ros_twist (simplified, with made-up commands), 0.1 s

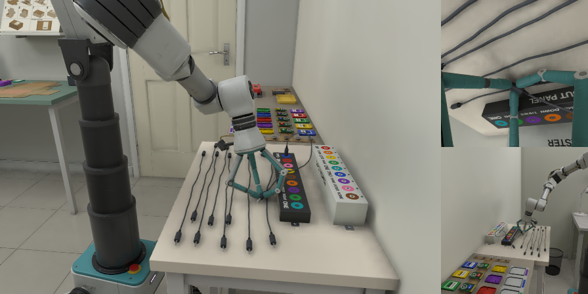R 544 -124 -12, 29 -17 -94, 70 71 9, 10, tips 0 -12 166, 9 4 167, -11 6 167. Base. Camera 611 -817 426, -24 90 -38, 97 25 0

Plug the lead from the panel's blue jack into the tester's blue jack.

twist: {linear: {x: 0.001, y: -0.001, z: 0.063}, angular: {x: 0.00, y: 0.00, z: 0.00}}
gripper: {position: 0.000}
thumb: {thumb_x: 0.000, thumb_y: 0.000, thumb_z: 0.000}
index: {index_x: 0.000, index_y: 0.000, index_z: 0.000}
middle: {middle_x: 0.000, middle_y: 0.000, middle_z: 0.000}
cmd_vel: {linear: {x: 0.000, y: 0.000}, angular: {z: 0.00}}
